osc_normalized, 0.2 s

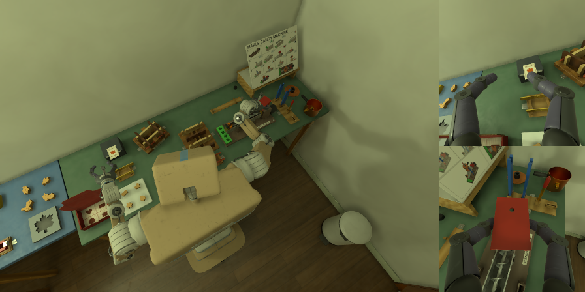R 425 -674 179, 23 -77 -60, -96 -28 -2, 49, tips 0 -34 145, 0 32 146. L 481 339 240, 92 10 -37, -1 -96 -28, 51, tips 0 34 145, 0 -33 146. Base. Camera -185 17 1303, 38 -23 -89, -50 -87 1

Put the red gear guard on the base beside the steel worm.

[-0.004, -0.159, -0.083, 0.050, 0.019, -0.289, 0.46, 0.000, 0.000, 0.000, 0.000, 0.000, 0.000, -0.002, -0.003, 0.002, 0.000, 0.000, 0.000, 0.19, 0.000, 0.000, 0.000, 0.000, 0.000, 0.000, 0.000, 0.000, 0.000]
